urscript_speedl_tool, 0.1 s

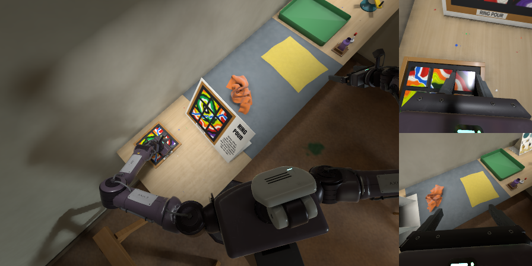R 589 809 536, -22 73 64, 94 -2 35, 110. L -236 1221 348, 34 86 39, 71 4 -71, 47. Base. Camera 1251, -5 95 32, 100 5 0

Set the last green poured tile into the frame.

speedl(in_tool([0.000, 0.000, 0.000, 0.00, 0.00, 0.00]), a=5) # right
rq_move(0) # right
speedl(in_tool([0.000, 0.000, 0.000, 0.00, 0.00, 0.00]), a=5) # left
rq_move(111) # left
set_base([0.000, 0.000, 0.00])
